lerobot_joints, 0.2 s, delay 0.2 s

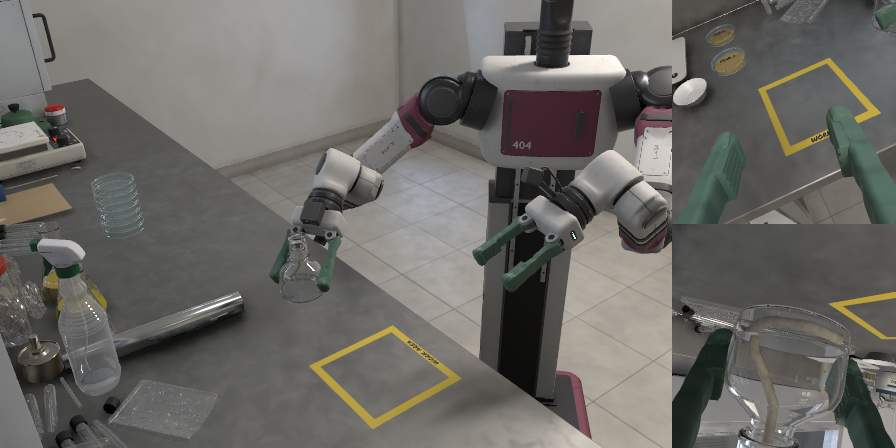R joints 11 49 123 24 -77 38, 517 -419 997, 80 -17 -57, 21 98 1, 71. L joints 54 -3 81 -140 79 -28, 563 -104 1068, 46 -74 -48, -85 -53 0, 62. Torso joints 723. Camera 1416 -149 1597, -86 -19 -47, -19 98 -6
{"right_j1.pos": 11.0, "right_j2.pos": 49.2, "right_j3.pos": 123.1, "right_j4.pos": 24.2, "right_j5.pos": -76.9, "right_j6.pos": 38.4, "right_grip.pos": 71, "left_j1.pos": 54.2, "left_j2.pos": -3.0, "left_j3.pos": 80.9, "left_j4.pos": -140.5, "left_j5.pos": 78.8, "left_j6.pos": -27.6, "left_grip.pos": 62, "t1.pos": 723.5}

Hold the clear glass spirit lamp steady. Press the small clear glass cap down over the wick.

{"right_j1.pos": 0.3, "right_j2.pos": 63.3, "right_j3.pos": 120.9, "right_j4.pos": 19.7, "right_j5.pos": -73.8, "right_j6.pos": 60.1, "right_grip.pos": 60, "left_j1.pos": 54.2, "left_j2.pos": -3.0, "left_j3.pos": 81.0, "left_j4.pos": -140.5, "left_j5.pos": 78.8, "left_j6.pos": -27.6, "left_grip.pos": 62, "t1.pos": 723.5}
